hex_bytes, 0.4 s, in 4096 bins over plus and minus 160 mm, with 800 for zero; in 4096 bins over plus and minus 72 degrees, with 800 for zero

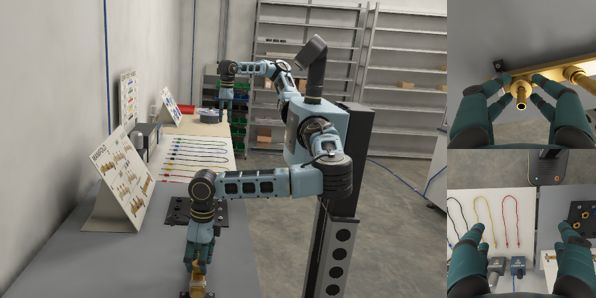R 28 339 1576, 0 100 0, 0 0 -100, 112, tips 19 -66 131, 19 66 131, -19 66 131, -19 -66 131. L -26 562 778, 0 100 0, 21 0 98, 31, tips 19 23 131, 19 -23 131, -19 -23 131, -19 23 131. Base. Camera 639, 2 30 95, 100 -7 0

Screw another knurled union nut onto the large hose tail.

8008008008008008000008008008008008008008008008008008008008088106C58007FE7C8BD38008008008008117FC800800800800800800800800800
